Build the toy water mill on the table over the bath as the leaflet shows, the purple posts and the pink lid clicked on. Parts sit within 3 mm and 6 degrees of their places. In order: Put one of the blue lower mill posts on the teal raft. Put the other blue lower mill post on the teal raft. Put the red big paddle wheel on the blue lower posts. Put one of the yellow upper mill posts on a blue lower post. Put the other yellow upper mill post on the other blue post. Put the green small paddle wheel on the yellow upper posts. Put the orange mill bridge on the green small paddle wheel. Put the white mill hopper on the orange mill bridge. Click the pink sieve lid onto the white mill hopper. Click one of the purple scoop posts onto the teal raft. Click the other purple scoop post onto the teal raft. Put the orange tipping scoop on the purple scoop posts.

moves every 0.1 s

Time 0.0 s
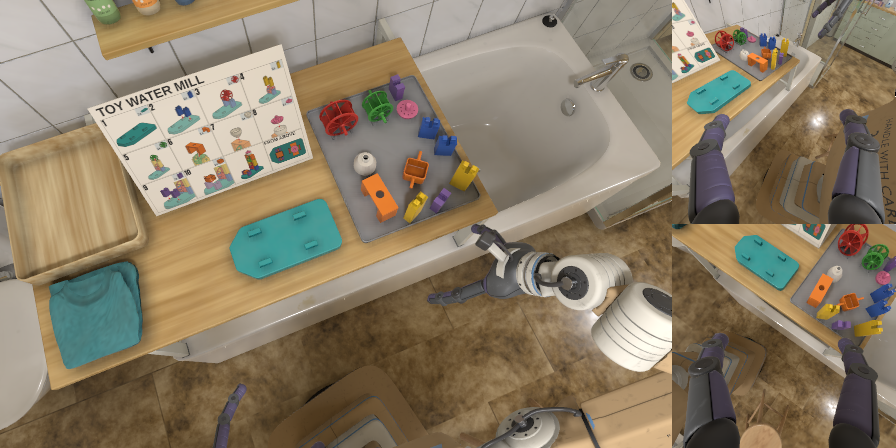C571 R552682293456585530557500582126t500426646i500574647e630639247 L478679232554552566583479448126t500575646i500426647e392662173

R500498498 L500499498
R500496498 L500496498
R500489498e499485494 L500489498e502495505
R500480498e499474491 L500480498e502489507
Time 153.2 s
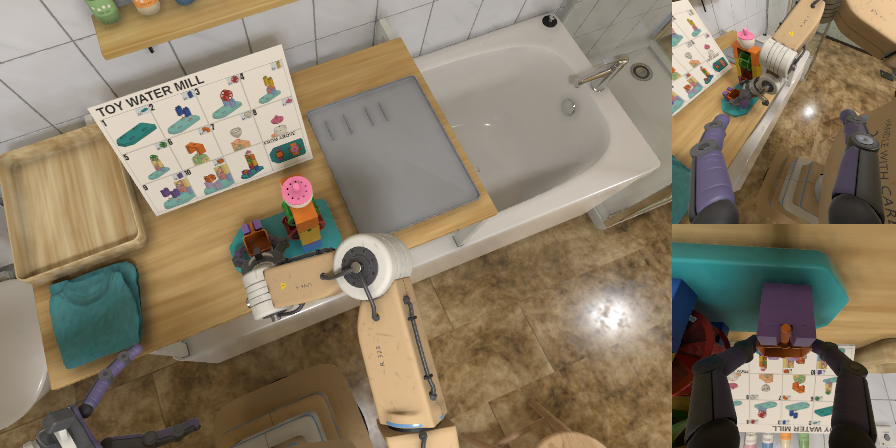C571 R456743318474574562408500462049t500467645i500532646e514654284 L437668244566552554571479433126t500575646i500426647e344653206

hold
Rt500519495i500472492
Rt500499500i500499500
Rt500498500i500502500
Rt500496500i500503500
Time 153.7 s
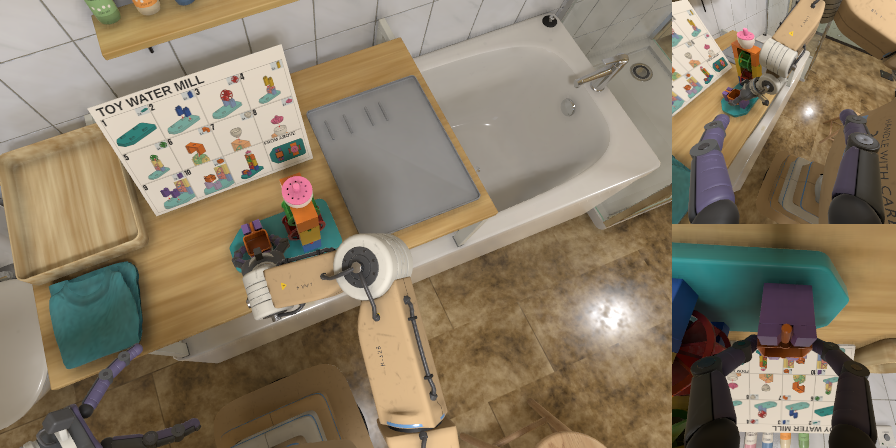C571 R456743318474574562408500462054t500465645i500535646e514654284 L437668244566552554571479433126t500575646i500426647e344653206

Rt500495500i500505500
Rt500495500i500505500
Rt500498501i500503500
hold
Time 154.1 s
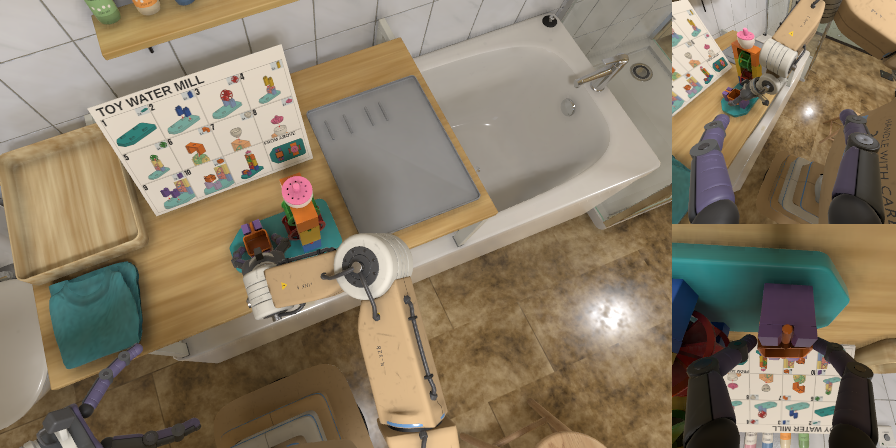C571 R456743318474574562408500461063t500460646i500539646e515654284 L437668244566552554571479433126t500575646i500426647e344653206

R502494496t500500501
R503488492
R502482490
R499478488
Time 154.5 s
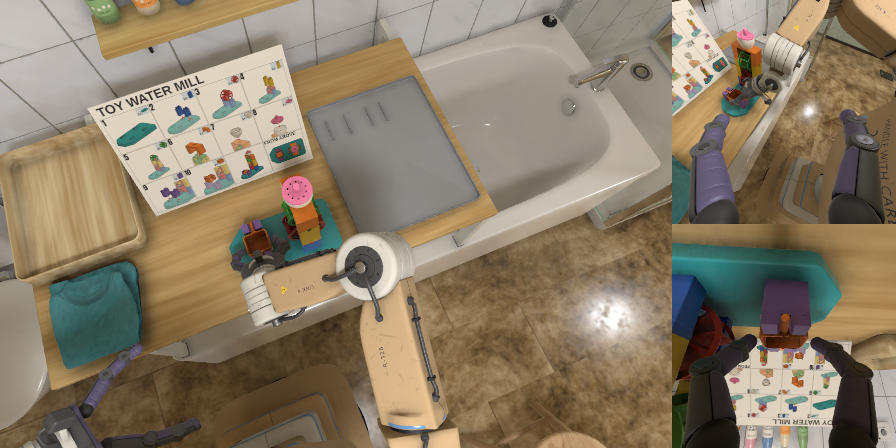C571 R456738315474574562408500461063t500460646i500539646e515651284 L438668244566552554571479433126t500575646i500426647e344653206

R491474487t500490500i500510501
R481471486
R473466485i500508500
R469462483
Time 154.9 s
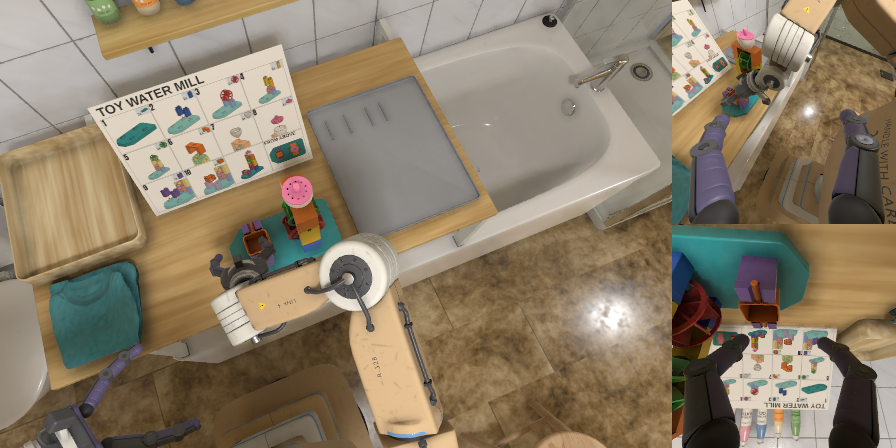C571 R448725309474574562408500461082t500450646i500549647e509643280 L437668244566552554571479433126t500575646i500426647e344653206

R470460484
R474459486e481476481
R482461490e487475481
R490465494e495475483
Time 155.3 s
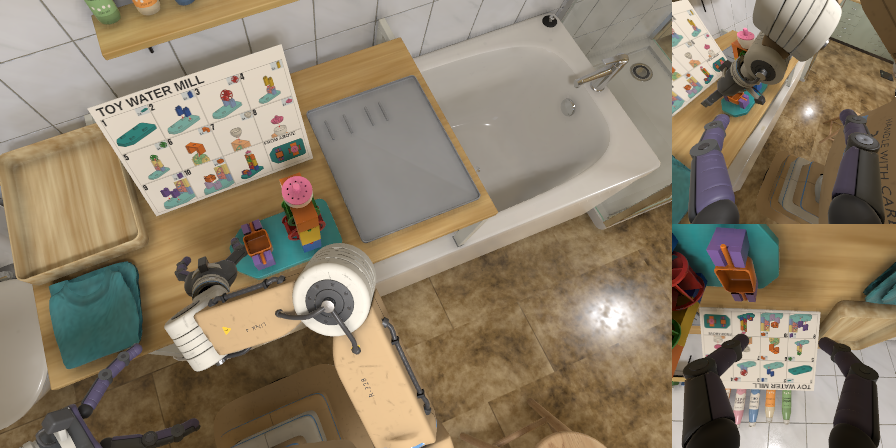C571 R438709305474574562408500462083t500450646i500549647e501633272 L437668244566552554571479433126t500575646i500426647e344653206

R496471497e500479486
R500478498
R501486499
hold
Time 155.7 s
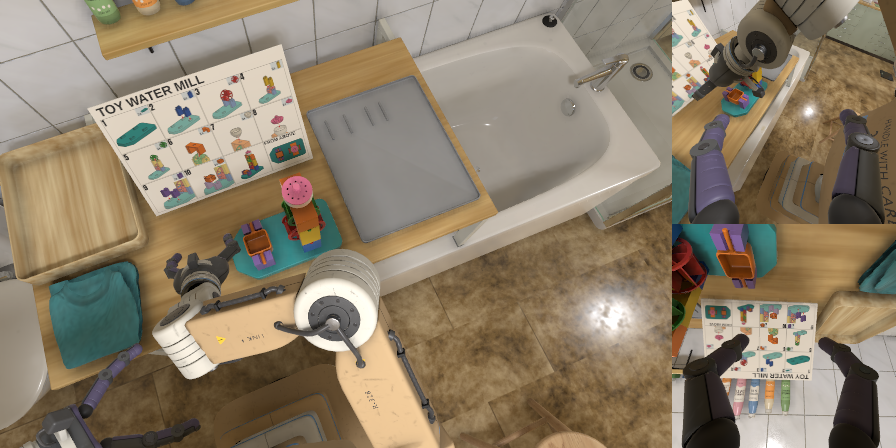C571 R437702304474574562408500461083t500450646i500549647e502626268 L437668244566552554571479433126t500575646i500426647e344653206

hold
hold
hold
hold
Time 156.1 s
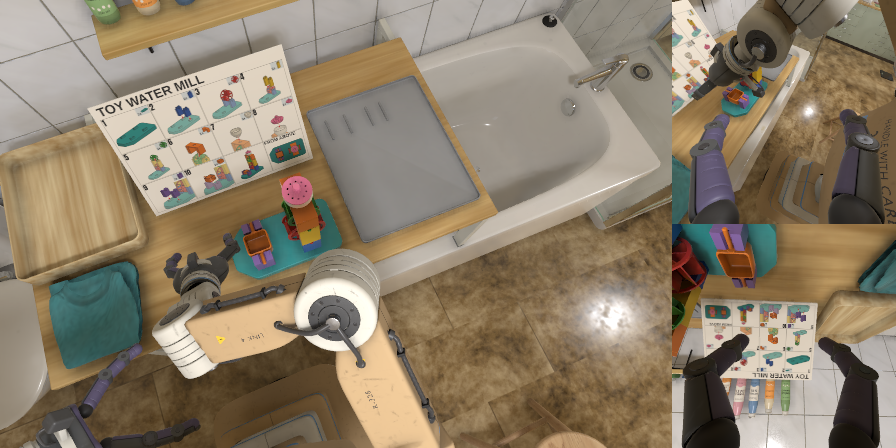C571 R437702304474574562408500461083t500450646i500549647e502626268 L437668244566552554571479433126t500575646i500426647e344653206

hold
hold
hold
hold
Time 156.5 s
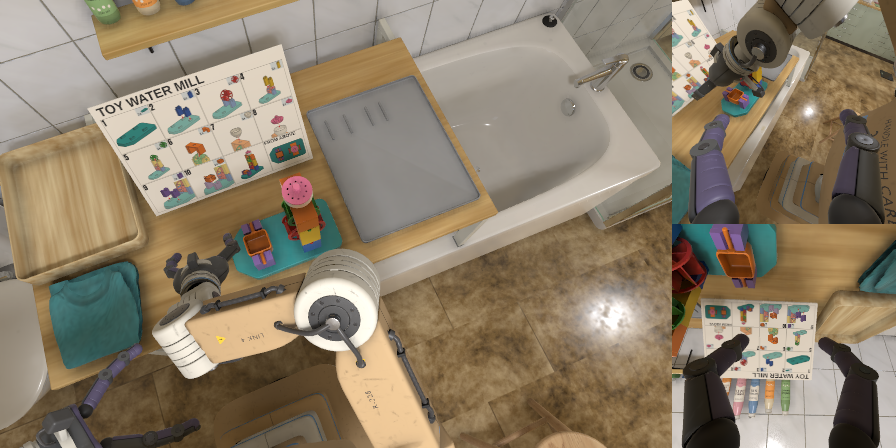C571 R437702304474574562408500461083t500450646i500549647e502626268 L437668244566552554571479433126t500575646i500426647e344653206

done
